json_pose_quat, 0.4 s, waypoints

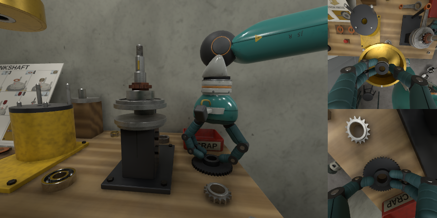R 482 -140 14, 1 1 -100, 64 77 2, 30, tips 0 -25 129, 12 21 131, -12 22 131. L 426 205 303, 1 0 -100, -21 -98 0, 22, tips 0 21 144, 12 -18 146, -12 -18 146. Base. Head -5 8. Camera 188 -8 171, 99 -9 -14, -9 -100 0
{"right": {"position": [0.482, -0.140, 0.014], "rotation": [0.005, 0.341, 0.940, 0.008], "gripper": 0.030, "thumb": [0.000, -0.025, 0.129], "index": [0.012, 0.021, 0.131], "middle": [-0.012, 0.022, 0.131]}, "left": {"position": [0.426, 0.205, 0.303], "rotation": [0.001, -0.994, 0.107, -0.004], "gripper": 0.022, "thumb": [0.000, 0.021, 0.144], "index": [0.012, -0.018, 0.146], "middle": [-0.012, -0.018, 0.146]}, "base": [0.000, 0.000, 0.000], "head": [-0.086, 0.138]}

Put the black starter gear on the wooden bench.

{"right": {"position": [0.480, -0.142, 0.008], "rotation": [0.002, 0.342, 0.940, 0.006], "gripper": 0.034, "thumb": [0.000, -0.028, 0.129], "index": [0.012, 0.025, 0.131], "middle": [-0.012, 0.025, 0.131]}, "left": {"position": [0.427, 0.205, 0.306], "gripper": 0.007, "thumb": [0.000, -0.015, 0.124], "index": [0.012, 0.012, 0.132], "middle": [-0.012, 0.012, 0.132]}}
